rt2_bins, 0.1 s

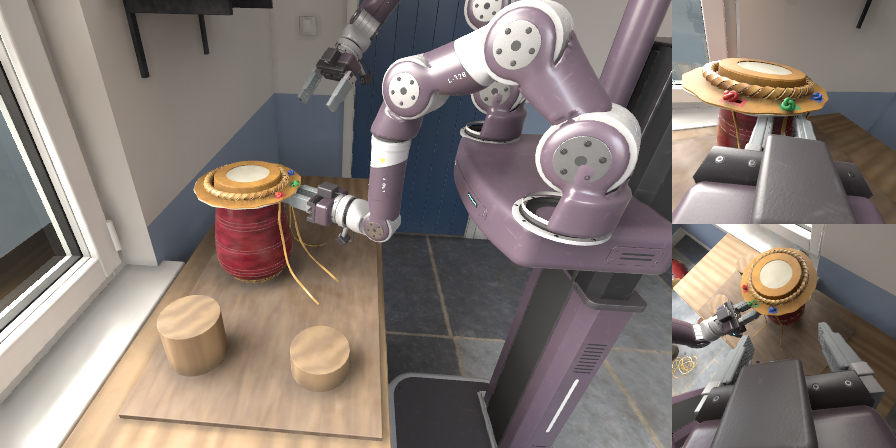R 466 -236 393, 46 54 -71, 75 -66 -1, 94. L 509 -65 228, 91 -42 3, -42 -91 0, 30. Base. Camera 358 675 616, 5 -85 -53, -100 -8 2

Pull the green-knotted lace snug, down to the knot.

0 128 128 128 128 128 128 1 128 128 128 128 128 128 255 128 128 128
